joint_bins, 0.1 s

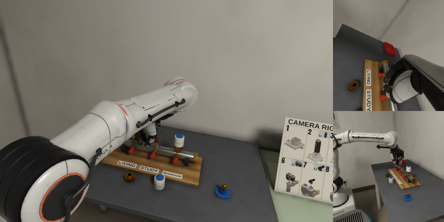R joints 28 7 87 14 85 -108, 613 -128 124, 9 -2 -100, 70 71 5, 6, tips 23 57 173, 32 84 176, 8 84 175, -14 57 91, -30 56 83. Torso joints 223. Base. Camera -55 -201 595, 90 0 -44, 4 -100 8

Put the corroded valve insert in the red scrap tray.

127 131 123 129 118 143 33 128 119 130 128 132 129 128 132 129 128 127 130 128 128 130 128 128 128 128
